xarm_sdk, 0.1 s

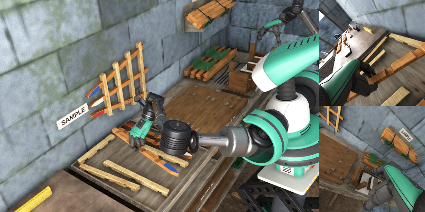R 358 -398 345, 0 0 -100, 100 0 0, 96, tips 15 -12 123, 21 106 124, 4 106 125, -13 107 122, -28 104 102. L 513 386 82, 0 0 -100, 0 -100 0, 17, tips 15 -30 125, 24 -62 126, 6 -63 125, -10 -40 59, -21 -39 54. Base. Camera -322 1020 959, 62 -57 -54, -71 -70 -6
right.set_servo_cartesian([357.6, -398.4, 345.0, 179.9, -0.1, 90.0])
right.set_gripper_position(850)
right.move_thumb(14.9, -12.0, 123.1)
right.move_index(21.1, 105.6, 124.2)
right.move_middle(3.9, 106.3, 125.3)
right.move_ring(-12.5, 106.7, 121.6)
right.move_little(-28.1, 104.4, 102.2)
left.set_servo_cartesian([513.1, 386.0, 81.8, 180.0, 0.0, 0.1])
left.set_gripper_position(148)
left.move_thumb(14.6, -30.3, 124.5)
left.move_index(23.8, -61.7, 125.7)
left.move_middle(5.8, -62.5, 125.1)
left.move_ring(-9.7, -40.1, 59.4)
left.move_little(-21.1, -39.3, 53.8)
base.move(0.0, 0.0, 0.0)

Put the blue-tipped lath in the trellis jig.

right.set_servo_cartesian([357.8, -398.6, 344.7, 179.9, -0.1, 90.0])
left.set_servo_cartesian([522.2, 355.4, 97.2, 180.4, 0.1, -4.6])
left.set_gripper_position(20)
left.move_thumb(17.1, -51.4, 117.7)
left.move_index(22.2, -50.7, 122.1)
left.move_middle(5.4, -53.5, 121.1)
left.move_ring(-9.7, -41.1, 57.3)
left.move_little(-20.7, -39.7, 53.1)
